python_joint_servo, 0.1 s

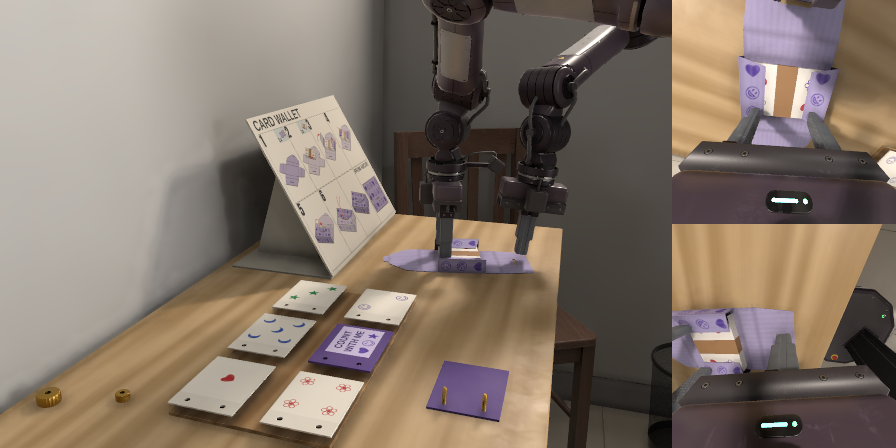R joints 89 18 -113 103 -62 -10 45, 410 -12 26, 8 9 -99, -77 -62 -12, 0. L joints 100 13 -128 83 -57 13 20, 512 86 33, -1 1 -100, -64 77 2, 66. Torso joints 731. Base. Camera -109 1010 406, 66 -69 -29, -72 -69 -1
right.servo_j([1.557, 0.315, -1.972, 1.804, -1.078, -0.180, 0.777])
right.gripper.move(0.000)
left.servo_j([1.739, 0.235, -2.229, 1.452, -0.988, 0.235, 0.353])
left.gripper.move(0.066)
torso.move(0.731)
base.move(0.000, 0.000, 0.000)

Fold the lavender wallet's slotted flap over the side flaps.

right.servo_j([1.544, 0.275, -1.977, 1.788, -1.162, -0.121, 0.831])
left.servo_j([1.733, 0.233, -2.233, 1.447, -0.989, 0.236, 0.354])
left.gripper.move(0.067)
